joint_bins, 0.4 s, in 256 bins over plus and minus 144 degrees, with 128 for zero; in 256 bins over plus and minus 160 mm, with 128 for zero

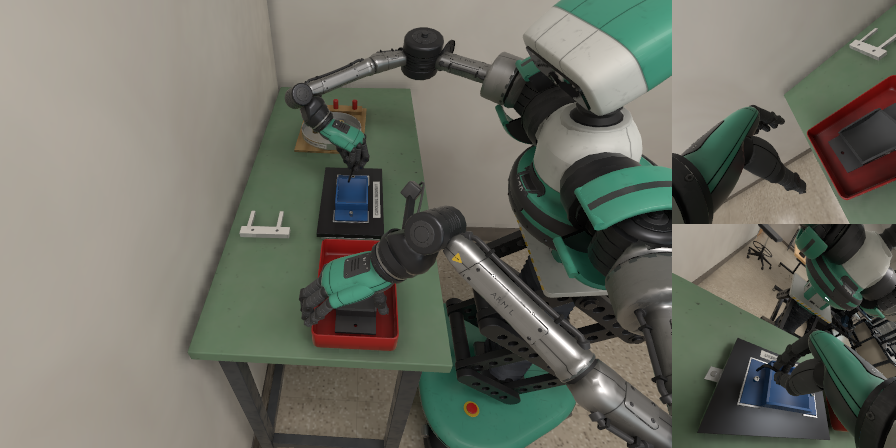R joints 108 35 -104 70 132 -114 -128, 469 -194 93, -12 0 -99, -97 21 12, 0, tips 16 38 124, 24 53 126, 7 54 125, -10 43 56, -22 42 51. L joints 95 83 -69 129 73 -77 46, 464 279 169, 0 0 -100, -100 1 0, 96, tips 15 10 124, 21 -102 125, 4 -104 125, -12 -104 121, -28 -102 104. Torso joints 211. Base. Camera 448 622 695, 6 -70 -71, -100 -7 -2

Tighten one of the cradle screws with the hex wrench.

128 128 128 129 128 128 127 0 128 128 128 128 128 128 127 128 128 128 128 128 128 128 128 128 128 128 128 128 128 128 255 128 128 128 128 128 128 128 128 128 128 128 128 128 128 128 128 128 128 128
